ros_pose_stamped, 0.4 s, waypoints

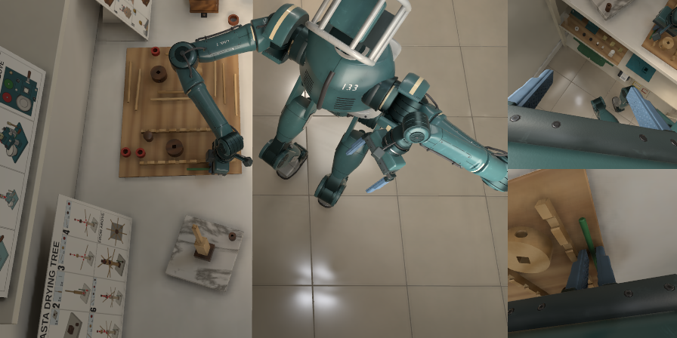R 461 -205 27, 20 -27 -94, 81 59 0, 13. L 313 218 338, 46 -27 -85, -52 -85 -1, 110. Base. Camera 882 251 1614, -29 -20 -94, -58 81 1
right_pose: {position: {x: 0.4607, y: -0.2051, z: 0.0268}, orientation: {x: 0.448, y: 0.878, z: -0.077, w: 0.152}}
right_gripper: {position: 0.0130}
left_pose: {position: {x: 0.3130, y: 0.2184, z: 0.3376}, orientation: {x: 0.925, y: -0.262, z: 0.267, w: 0.070}}
left_gripper: {position: 0.1100}
base: {forward: 0.0000, left: 0.0000, turn_left: 0.000}

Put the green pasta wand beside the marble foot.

right_pose: {position: {x: 0.4606, y: -0.2047, z: 0.0241}, orientation: {x: 0.444, y: 0.880, z: -0.076, w: 0.153}}
right_gripper: {position: 0.0000}
left_pose: {position: {x: 0.3129, y: 0.2184, z: 0.3376}, orientation: {x: 0.925, y: -0.262, z: 0.267, w: 0.070}}
